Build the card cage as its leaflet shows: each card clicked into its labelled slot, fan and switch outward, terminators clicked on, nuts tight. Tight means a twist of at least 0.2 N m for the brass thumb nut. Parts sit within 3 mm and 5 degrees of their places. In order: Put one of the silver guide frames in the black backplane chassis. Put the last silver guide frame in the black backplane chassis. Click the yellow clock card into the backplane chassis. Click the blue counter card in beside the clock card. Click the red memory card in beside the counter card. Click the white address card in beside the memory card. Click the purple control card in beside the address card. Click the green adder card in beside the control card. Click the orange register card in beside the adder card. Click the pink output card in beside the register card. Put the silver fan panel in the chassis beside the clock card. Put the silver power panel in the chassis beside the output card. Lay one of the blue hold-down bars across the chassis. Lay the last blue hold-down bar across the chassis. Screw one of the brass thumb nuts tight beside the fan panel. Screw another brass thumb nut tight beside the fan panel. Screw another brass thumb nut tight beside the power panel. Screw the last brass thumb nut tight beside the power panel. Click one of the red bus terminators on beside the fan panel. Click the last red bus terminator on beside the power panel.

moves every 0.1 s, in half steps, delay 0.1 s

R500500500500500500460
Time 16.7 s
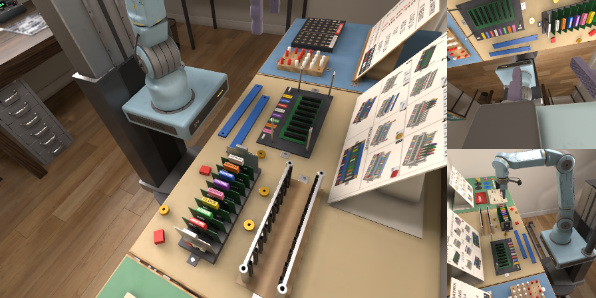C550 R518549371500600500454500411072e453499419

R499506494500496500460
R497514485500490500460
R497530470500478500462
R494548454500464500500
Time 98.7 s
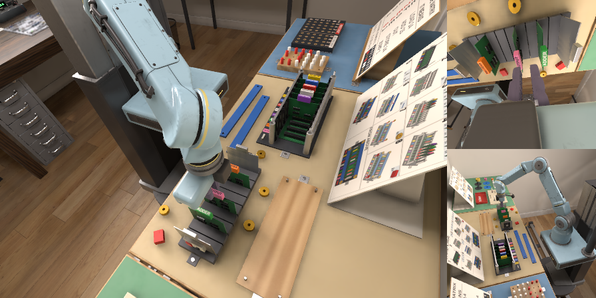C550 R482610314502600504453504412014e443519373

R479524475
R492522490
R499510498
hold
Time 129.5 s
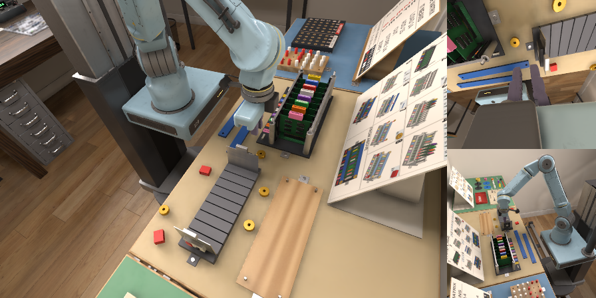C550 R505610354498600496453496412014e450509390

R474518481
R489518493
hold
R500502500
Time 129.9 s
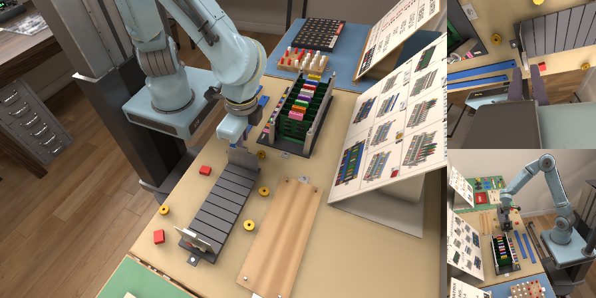C550 R500613350498600496453495412014e450509388

hold
hold
hold
R500508500
R498516500501500502500
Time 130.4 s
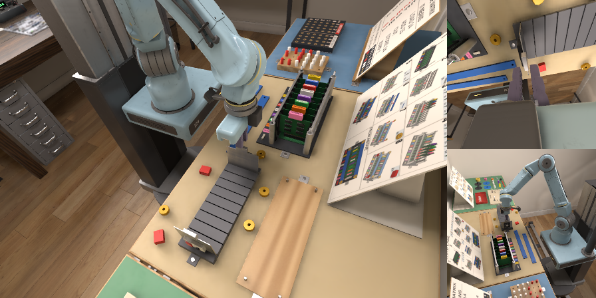C550 R500613350498600496453495412014e450510388

R498524500
R500526498
R500522498
R499514498
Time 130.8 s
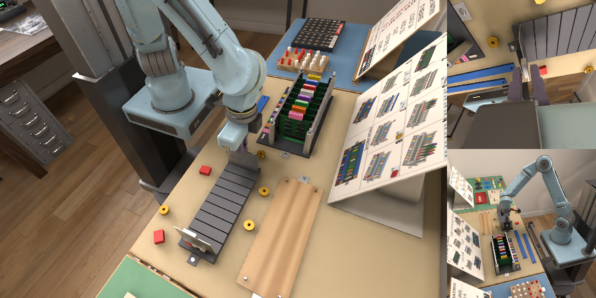C550 R500618350497600496453495412014e451512385

R497506497
R499502498
hold
hold
R500500500500500500486
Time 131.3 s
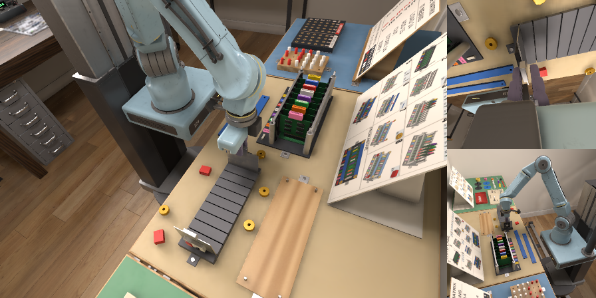C550 R499620350497600496453495412014e452512384

hold
hold
hold
hold
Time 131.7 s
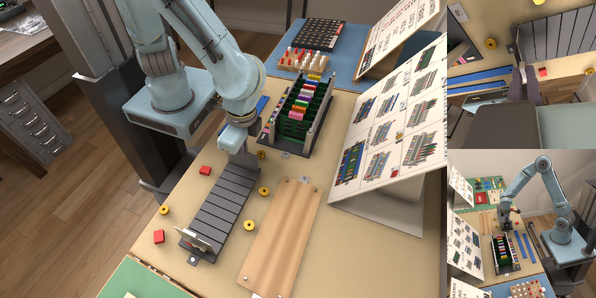C550 R499620349497600496453495412007e452512384

hold
R501498502
R501486502
R501468502
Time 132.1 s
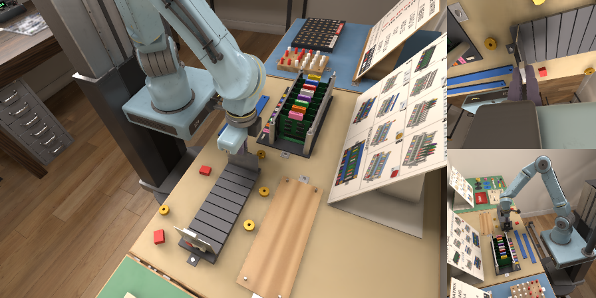C550 R499619349497600496453495412006e452512384

R501446502502500499500
R501434502505500495500
R502422500505500495500
R502414500505500497500
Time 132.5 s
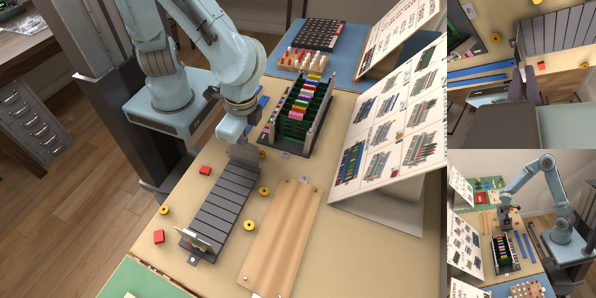C550 R499609350498600498453497412006e448509389

R505420505
R513430513
R531456536
R550480557e512494519
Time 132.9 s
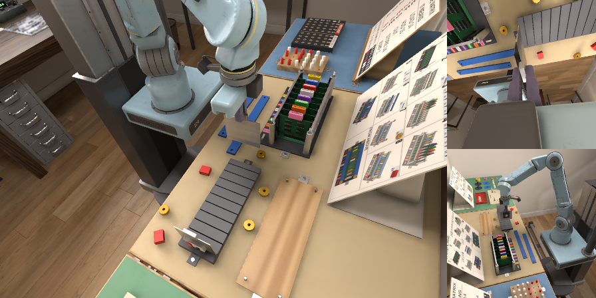C550 R501592352500600500453500412006e446504399

R563494572
R568498578
R573500585
R574500585
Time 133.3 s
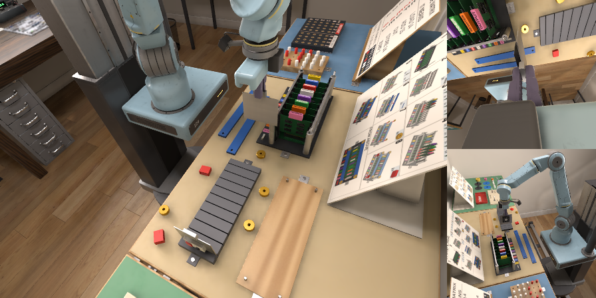C550 R514589366500600500453500412006e450503403

R574500585
R574500585
R573500585e543512494
R573500585502500499500
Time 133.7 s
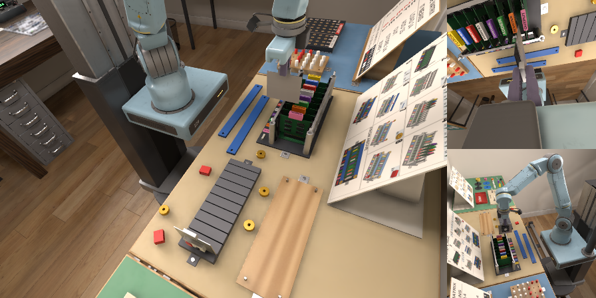C550 R530589385499600500453499412006e459504404

R573500585
R574500585
R573502585
R568502580
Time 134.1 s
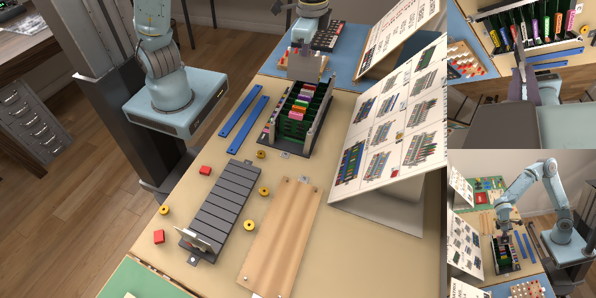C550 R548589406500600500453500412006e474509404

R558506567
R542512547
R523518526e530516497
R507520512
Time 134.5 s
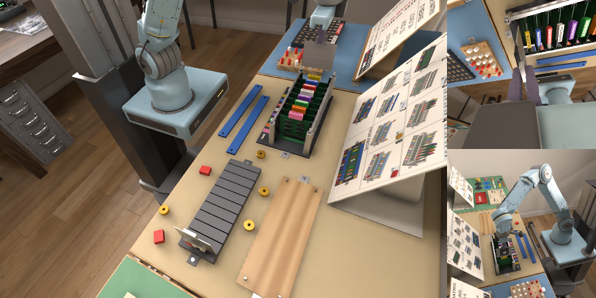C550 R559590418500600500453500412006e483513406

R501512502
hold
hold
R499500498
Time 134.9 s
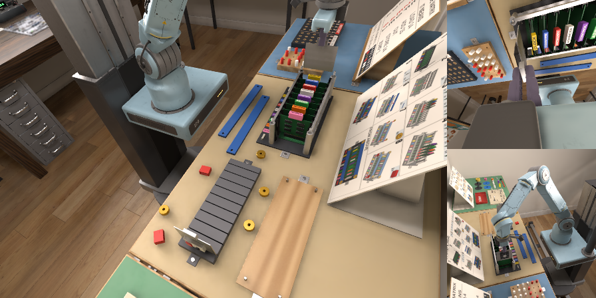C550 R560593419500600500453501412006e485514405

hold
hold
hold
R500512500
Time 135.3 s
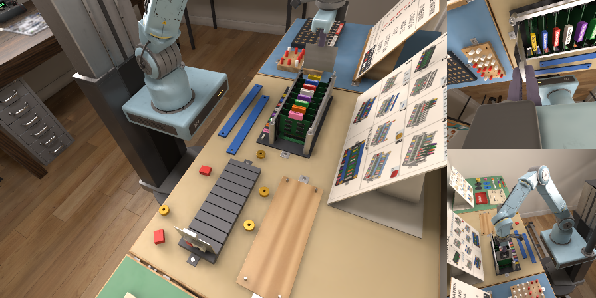C550 R560593419500600500453501412006e485514405

R500526498501500502500
R499544498
R499558498
R500564500
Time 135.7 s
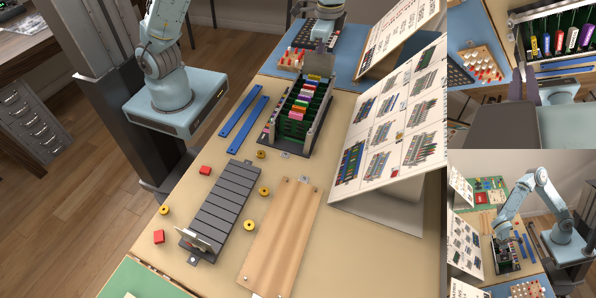C550 R560601419499600501453501412006e487516404

R500566500
R500562500
R500554500e524524487
R498540500e517520488
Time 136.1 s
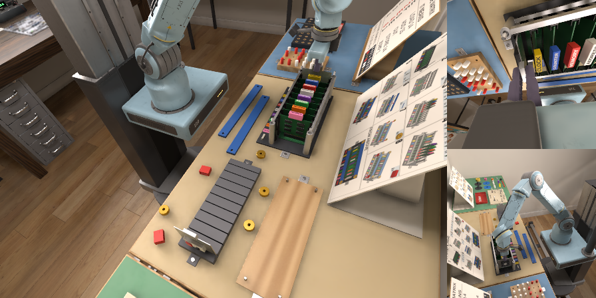C550 R560615419499600501453501412006e493520402

R500524500
hold
hold
R498506500500500502510
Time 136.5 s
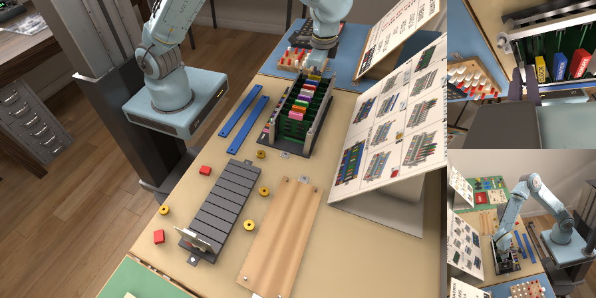C550 R560619419499600501453500412006e495523400

R498506500500500500506
R500504500500500500500
hold
R500496500
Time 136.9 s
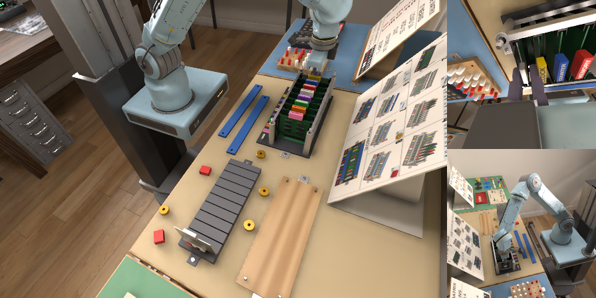C550 R560620419499600501453500412013e496523400

R501488502
R501478502
R500466500
R496456491
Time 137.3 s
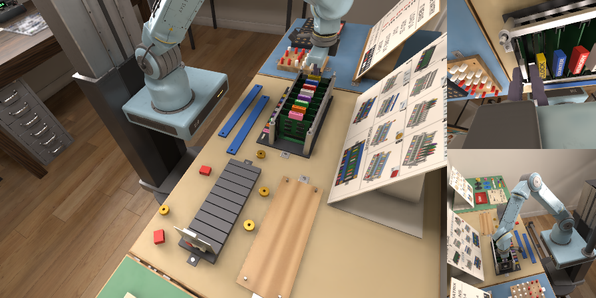C550 R560616419499600501453500412013e495522400

R480464471
R464480451
R450492431
R441496418e442482466
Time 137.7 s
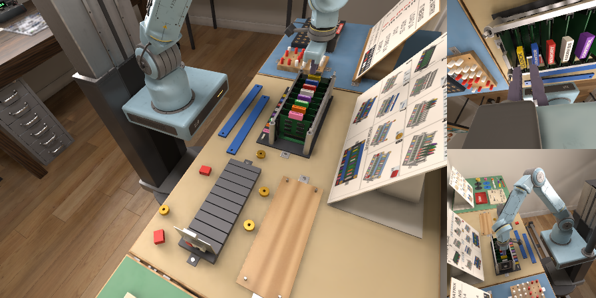C550 R553610409499600501453500412013e485517398

R438498414502500499500
R437500411
R437500411
R436500413
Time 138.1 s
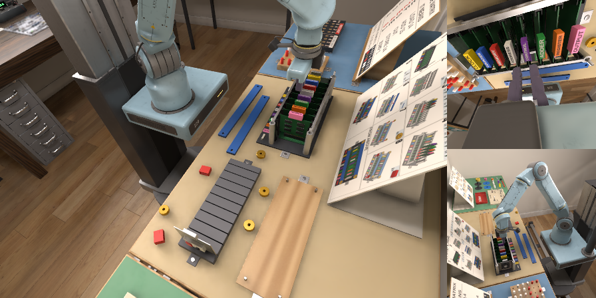C550 R541609392500600502453502412013e475514393

R437500411500500498500
R439500412
R437502411e449500472
R435500411500500500500
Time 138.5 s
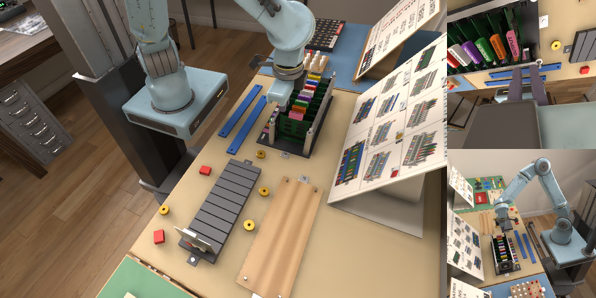C550 R526610373501600502453503412013e463512389

R436500413
R439500412
R439500412
R437500411500500498500
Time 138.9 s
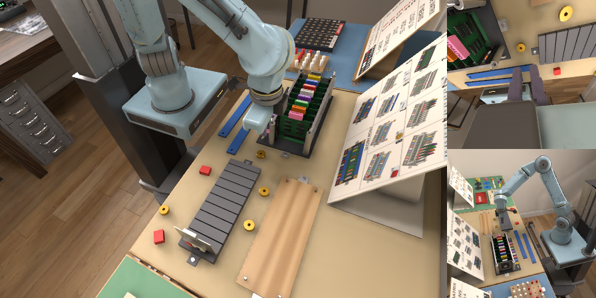C550 R510610351501600503453503412013e451513382

R436500413e454516467
R435502411
R437502411500500500500
R437500411
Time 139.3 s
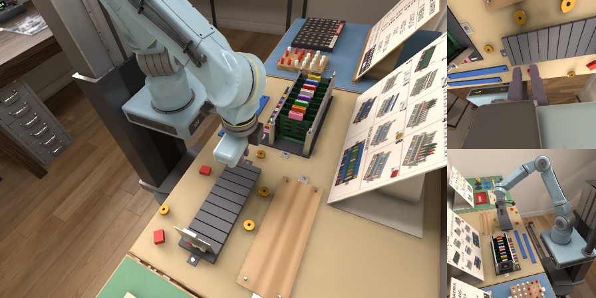C550 R496610331502600504453504412013e442517374

R439500412
R439500412500500500500
R437500411e466536461
R436502413e466538459
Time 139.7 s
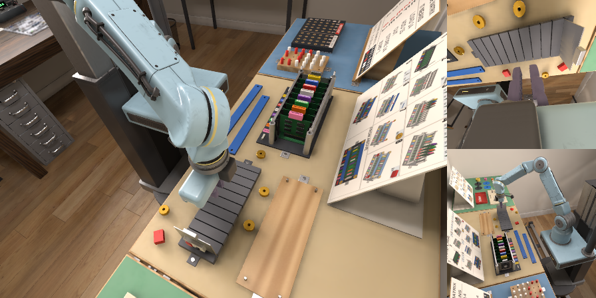C550 R484609314502600504453505412013e437522369

R444502423500500498500e475534465
R455504438
R472512461500500500500
R488520481
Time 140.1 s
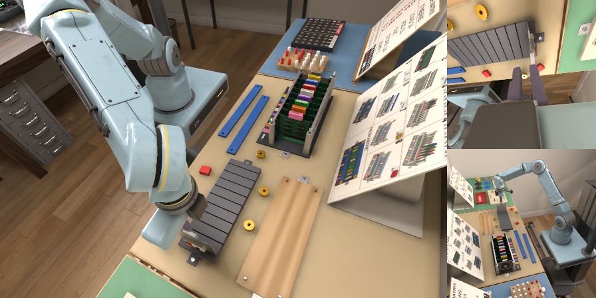C550 R472610299503600505453506412013e431529362

R497514495
hold
R500500500
hold
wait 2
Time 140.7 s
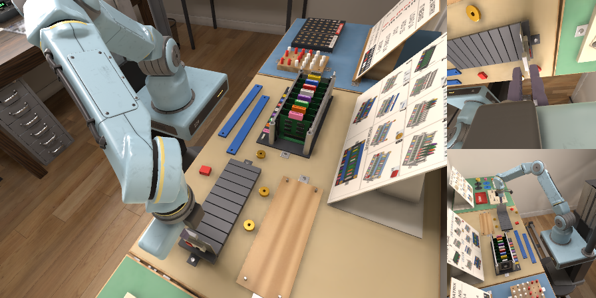C550 R472613298503600505453506412013e431531360

R500508500
R500516500502500500500
R500524500
R500526498
R500522498
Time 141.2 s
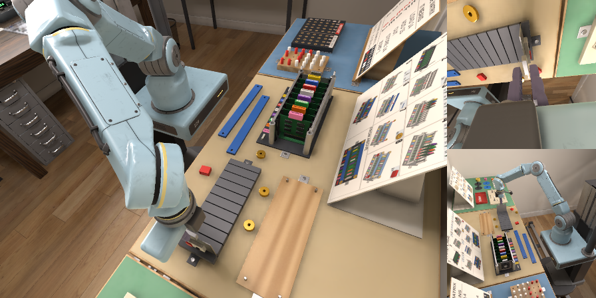C550 R472616298503600506453506412013e431533358

R500516498
R498508500
hold
hold
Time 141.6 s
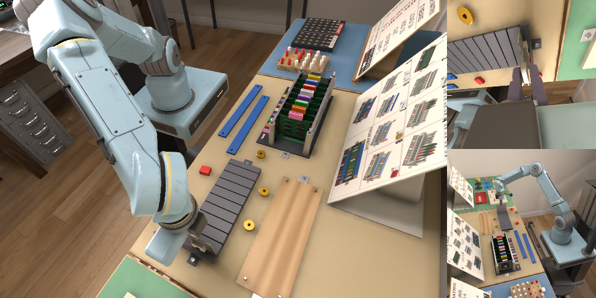C550 R472619298503600506453506412013e431534357

hold
R500500498500502500487
hold
R500500500
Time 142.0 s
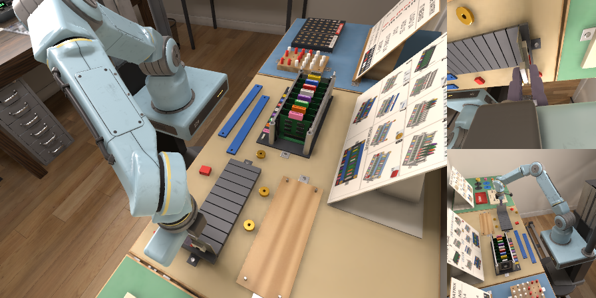C550 R471619297503600506453506412009e431534357

hold
hold
hold
R500498500
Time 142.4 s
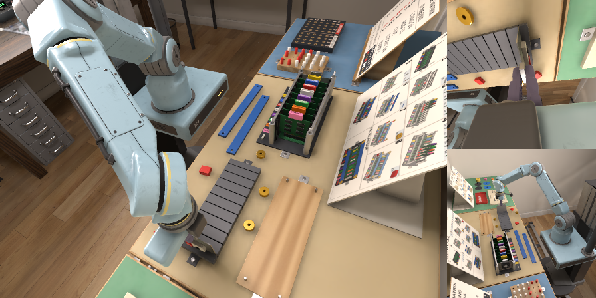C550 R471619297503600505453506412006e431534357

R500486500
R500472500
R500454498497500503500
R499438498495500505500
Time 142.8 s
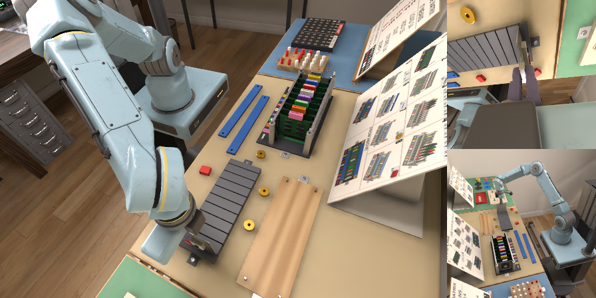C550 R471615297503600505452506412006e431533358

R499426498493500503500e501470529
R499420498493500503500e499470529
R501420502
R510426509
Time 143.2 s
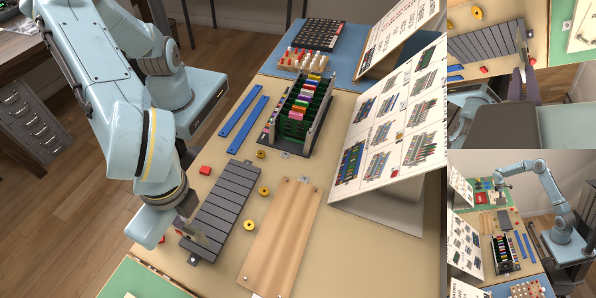C550 R471599297500600500452500412006e432527364

R521450523
R537474544
R553488564
R563496574
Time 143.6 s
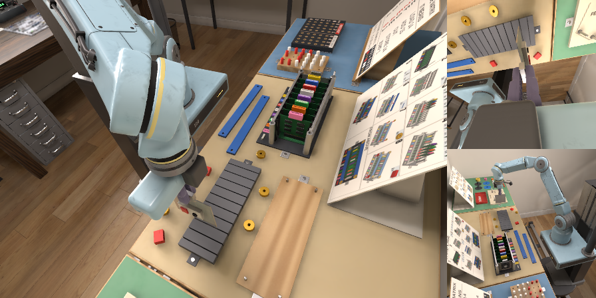C550 R477589304500600500452500412006e435521370

R568500578e518474535
R570500580
R567500582
R568498580
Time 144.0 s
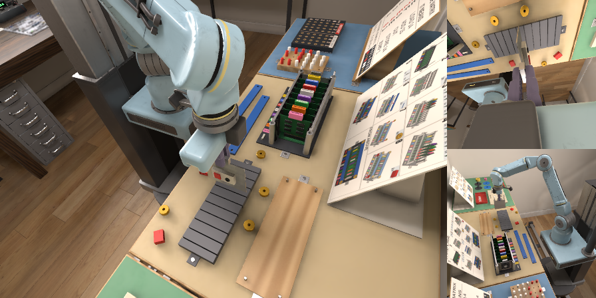C550 R493589321500600500452500412006e440515378

R568498578
R570500580
R568500580e526490522
R568498580e524494520
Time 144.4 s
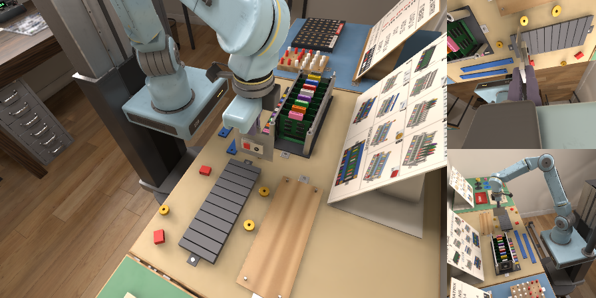C550 R508589339499600500453500412006e447511385

R566500579
R569500582
R568498580500498498500
R565500575
